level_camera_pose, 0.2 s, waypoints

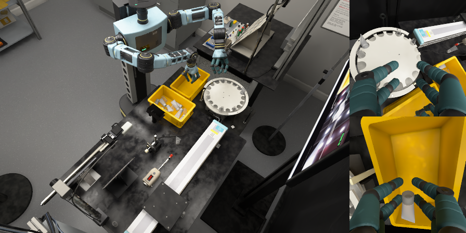R 184 1219 1065, 14 99 -6, -73 15 66, 14, tips 19 -15 131, 19 15 131, -19 17 132, -19 -17 132. L 339 1061 1002, 11 74 -66, -85 -27 -45, 31, tips 19 24 131, 19 -24 131, -19 -24 131, -19 24 131. Base. Camera 2110, 5 85 53, 100 -5 0
R546805516514599494427515566014t500500500i500500500m500500500r500500500 L585765500511574434415473455031t500500500i500500500m500500500r500500500 B500500500

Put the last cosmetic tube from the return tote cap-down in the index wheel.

R552787496545582535445495583014m500493497r500507497 L578759490501577436436451440033t500501500i500499500m500499500r500501500
